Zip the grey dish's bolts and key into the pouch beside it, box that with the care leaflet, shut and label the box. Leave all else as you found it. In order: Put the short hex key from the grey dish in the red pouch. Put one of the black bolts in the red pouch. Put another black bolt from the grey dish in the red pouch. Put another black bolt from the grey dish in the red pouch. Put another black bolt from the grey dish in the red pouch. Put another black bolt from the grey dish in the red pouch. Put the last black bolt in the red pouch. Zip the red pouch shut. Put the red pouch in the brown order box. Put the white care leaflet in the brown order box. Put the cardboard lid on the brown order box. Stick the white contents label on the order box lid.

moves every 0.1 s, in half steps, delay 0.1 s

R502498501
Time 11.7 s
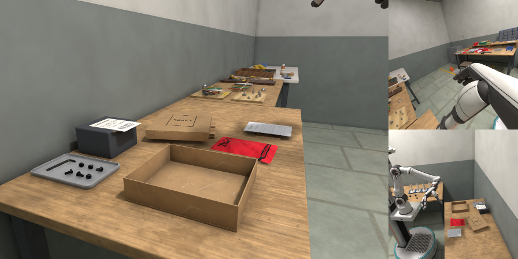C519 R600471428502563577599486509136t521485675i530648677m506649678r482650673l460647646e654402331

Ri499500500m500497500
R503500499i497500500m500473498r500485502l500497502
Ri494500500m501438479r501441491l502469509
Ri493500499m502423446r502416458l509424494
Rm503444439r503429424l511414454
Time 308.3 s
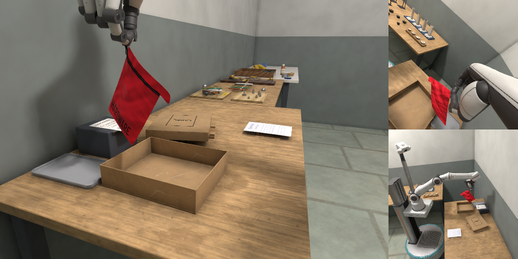C519 R468502374499600496482496402000t522559655i527573657m509564589r487546596l469559572e562442362

hold
hold
hold
hold
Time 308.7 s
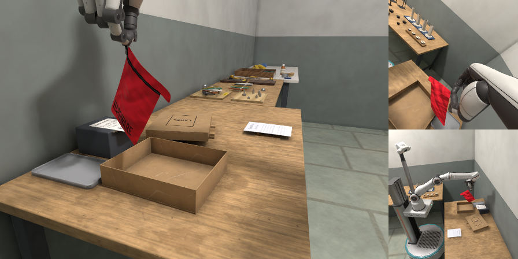C519 R468502374499600496482496402000t522559655i527573657m509564589r487546596l469559572e562442362

hold
hold
hold
hold
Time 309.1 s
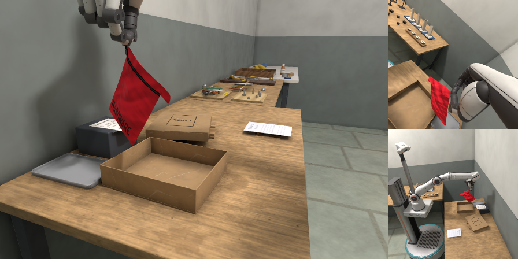C519 R468502374499600496482496402000t522559655i527573657m509564589r487546596l469559572e562442362

hold
hold
hold
hold
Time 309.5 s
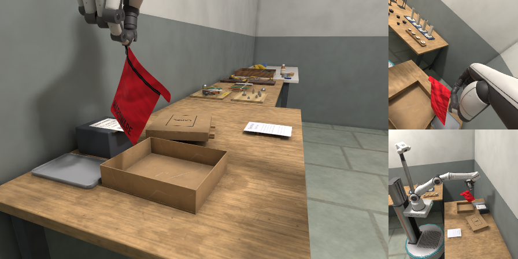C519 R468502374499600496482496402000t522559655i527573657m509564589r487546596l469559572e562442362

hold
hold
hold
hold
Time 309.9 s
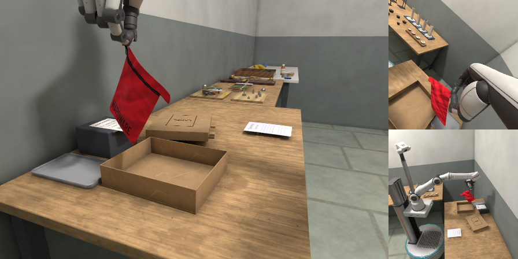C519 R468502374499600496482496402000t522559655i527573657m509564589r487546596l469559572e562442362

hold
hold
hold
R502502501500512500500
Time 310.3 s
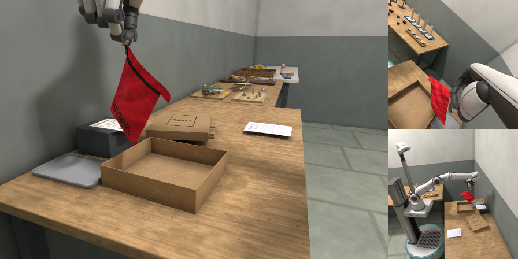C519 R468502374499600496482496402000t522559655i527573657m509564589r487546596l469559572e562442362

R500508500500524500500
R502510501500532500500
R501512503501536503500
R499512502501538503500
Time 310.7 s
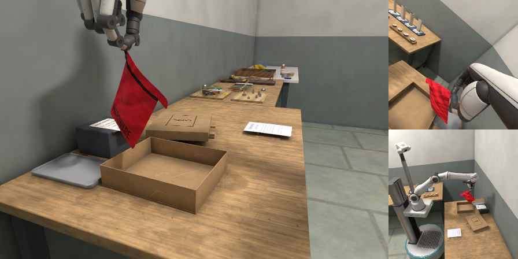C519 R468505374499600496461496408000t522559655i527573657m509564589r487546596l469559572e568433360

R499512502501538503500
R499510502501538503500
R500512500501538503500
R500516500501538503500
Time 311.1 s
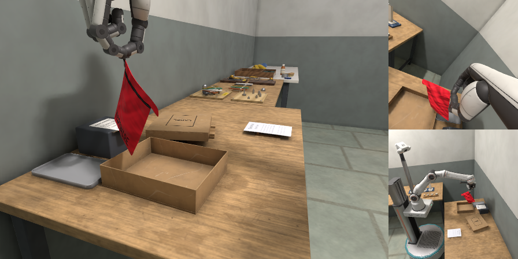C519 R467509374498600497436496423000t522559655i527573657m509564589r487546596l469559572e575425357

R498524499501534503500
R494542499501524503500
R492562498502514501500
R500572500
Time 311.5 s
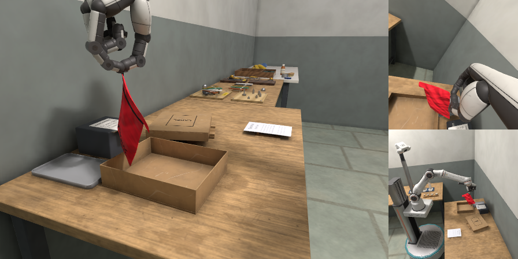C519 R465518374498600497423497437000t521559655i527573657m509564589r487546596l469559572e577423355

R513572502
R528564507
R542558509
R553550510
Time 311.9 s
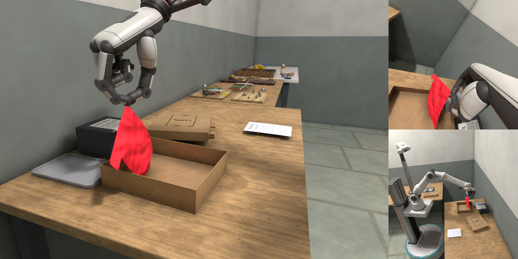C519 R470534375498600498422497437000t521559655i527573657m509564589r487546596l469559572e576424357

R559542511
R563540512
R563540512
R561542512
